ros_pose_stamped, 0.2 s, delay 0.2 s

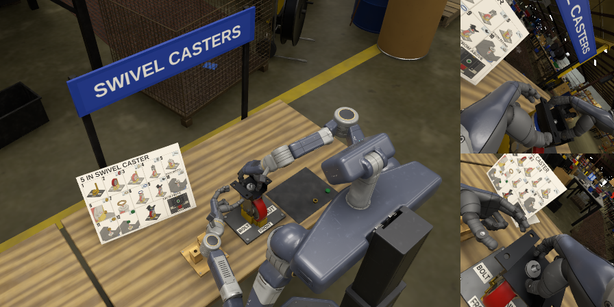R 473 8 193, -1 3 -100, 94 34 0, 48, tips 15 16 125, 24 79 125, 7 80 125, -10 41 65, -21 39 58. L 470 98 204, 3 -100 0, -100 -3 9, 70, tips 15 -4 124, 24 -89 126, 7 -89 125, -10 -40 66, -21 -39 59. Base. Camera -310 731 1472, 55 -43 -72, -63 -78 -1
right_pose: {position: {x: 0.4731, y: 0.0081, z: 0.1925}, orientation: {x: -0.575, y: -0.818, z: -0.006, w: 0.013}}
right_gripper: {position: 0.0484}
right_thumb: {thumb_x: 0.0153, thumb_y: 0.0160, thumb_z: 0.1247}
right_index: {index_x: 0.0236, index_y: 0.0787, index_z: 0.1252}
right_middle: {middle_x: 0.0067, middle_y: 0.0801, middle_z: 0.1249}
right_ring: {ring_x: -0.0103, ring_y: 0.0406, ring_z: 0.0645}
right_little: {little_x: -0.0213, little_y: 0.0387, little_z: 0.0584}
left_pose: {position: {x: 0.4703, y: 0.0979, z: 0.2041}, orientation: {x: 0.530, y: -0.470, z: 0.481, w: 0.516}}
left_gripper: {position: 0.0700}
left_thumb: {thumb_x: 0.0153, thumb_y: -0.0039, thumb_z: 0.1243}
left_index: {index_x: 0.0238, index_y: -0.0889, index_z: 0.1257}
left_middle: {middle_x: 0.0066, middle_y: -0.0889, middle_z: 0.1255}
left_ring: {ring_x: -0.0097, ring_y: -0.0399, ring_z: 0.0661}
left_little: {little_x: -0.0211, little_y: -0.0386, little_z: 0.0592}
base: {forward: 0.0000, left: 0.0000, turn_left: 0.000}

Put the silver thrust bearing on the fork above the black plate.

right_pose: {position: {x: 0.4738, y: 0.0076, z: 0.2036}, orientation: {x: -0.575, y: -0.818, z: -0.005, w: 0.014}}
right_gripper: {position: 0.0374}
right_thumb: {thumb_x: 0.0153, thumb_y: 0.0161, thumb_z: 0.1249}
right_index: {index_x: 0.0236, index_y: 0.0770, index_z: 0.1262}
right_middle: {middle_x: 0.0066, middle_y: 0.0765, middle_z: 0.1256}
right_ring: {ring_x: -0.0103, ring_y: 0.0407, ring_z: 0.0664}
right_little: {little_x: -0.0207, little_y: 0.0395, little_z: 0.0591}
left_pose: {position: {x: 0.4707, y: 0.0981, z: 0.2039}, orientation: {x: 0.531, y: -0.470, z: 0.481, w: 0.516}}
left_gripper: {position: 0.0695}
left_thumb: {thumb_x: 0.0154, thumb_y: -0.0047, thumb_z: 0.1243}
left_index: {index_x: 0.0238, index_y: -0.0888, index_z: 0.1256}
left_middle: {middle_x: 0.0065, middle_y: -0.0885, middle_z: 0.1253}
left_ring: {ring_x: -0.0098, ring_y: -0.0406, ring_z: 0.0657}
left_little: {little_x: -0.0208, little_y: -0.0386, little_z: 0.0593}
base: {forward: 0.0000, left: -0.0001, turn_left: 0.000}
